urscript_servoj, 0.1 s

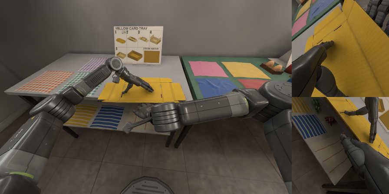R joints 101 21 -94 126 53 -81 83, 398 37 847, -1 0 -100, 90 44 -1, 29, tips 56 103 74, 26 141 100, 4 154 102, -17 144 98, -39 121 88. L joints 84 30 -63 68 95 -76 -46, 608 122 839, -1 2 -100, -20 98 2, 96, tips 15 37 106, 26 -141 101, 10 -150 105, -17 -141 102, -30 -124 85. Torso joints 183. Base. Head 6 36. Camera 162 10 1266, 70 9 -71, 10 -99 -2
servoj([1.7632, 0.3585, -1.6344, 2.1935, 0.9307, -1.4050, 1.4542]) # right
rq_move(178) # right
set_thumb([0.056, 0.103, 0.074]) # right
set_index([0.026, 0.141, 0.100]) # right
set_middle([0.004, 0.154, 0.102]) # right
set_ring([-0.017, 0.144, 0.098]) # right
set_little([-0.039, 0.121, 0.088]) # right
servoj([1.4602, 0.5186, -1.1034, 1.1873, 1.6659, -1.3322, -0.7961]) # left
rq_move(0) # left
set_thumb([0.015, 0.037, 0.106]) # left
set_index([0.026, -0.141, 0.101]) # left
set_middle([0.010, -0.150, 0.105]) # left
set_ring([-0.017, -0.141, 0.102]) # left
set_little([-0.030, -0.124, 0.085]) # left
set_torso([0.183])
set_base([0.000, 0.000, 0.0000])
set_head([0.1064, 0.6272])

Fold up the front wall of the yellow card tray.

servoj([1.7799, 0.3625, -1.6168, 2.1804, 0.9470, -1.4061, 1.4355]) # right
set_index([0.026, 0.144, 0.096]) # right
set_ring([-0.019, 0.149, 0.090]) # right
set_little([-0.040, 0.123, 0.085]) # right
servoj([1.4517, 0.5176, -1.1073, 1.1825, 1.6667, -1.3353, -0.8057]) # left
set_thumb([0.015, 0.036, 0.107]) # left
set_index([0.026, -0.141, 0.100]) # left
set_middle([0.015, -0.140, 0.113]) # left
set_base([0.000, 0.000, 0.0004])
